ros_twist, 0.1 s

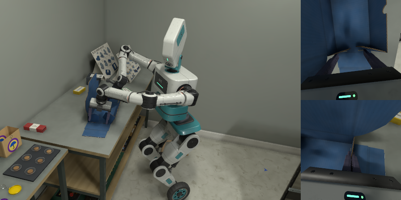R 499 -205 822, 49 -22 -84, -40 -92 0, 3. L 578 20 832, 8 -24 -97, -92 35 -16, 102. Base. Camera 791 1278 1663, -37 -81 -46, -92 37 9

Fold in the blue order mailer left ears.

right_twist: {linear: {x: 0.000, y: 0.000, z: 0.000}, angular: {x: 0.00, y: 0.00, z: 0.00}}
right_gripper: {position: 0.000}
left_twist: {linear: {x: -0.005, y: -0.073, z: -0.002}, angular: {x: 0.05, y: -0.01, z: 0.00}}
left_gripper: {position: 0.093}
cmd_vel: {linear: {x: -0.001, y: -0.004}, angular: {z: -0.01}}
